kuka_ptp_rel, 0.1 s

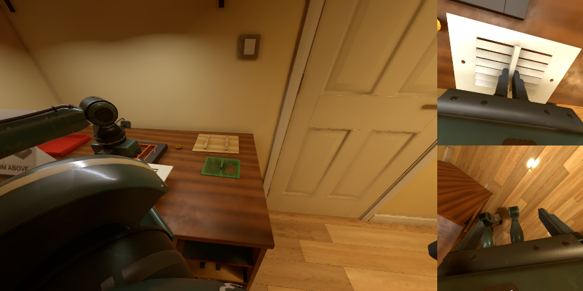R joints 111 45 -89 114 -70 98 -110, 384 -162 167, 0 0 -100, 0 -100 0, 110. L joints 84 139 -79 131 98 -92 29, 127 505 76, 0 0 -100, 59 -81 0, 10. Torso joints 247. Base. Head 45 34. Camera 92 63 413, 59 58 -56, 71 -71 0

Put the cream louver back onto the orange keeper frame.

R: PTP_REL {A1 0.01, A2 -0.07, A3 0.00, A4 -0.04, A5 0.01, A6 0.02, A7 0.03}
L: PTP_REL {A1 -0.59, A2 -1.26, A3 1.10, A4 -2.42, A5 0.47, A6 -0.67, A7 -1.00}
L: GRIP(0.4)
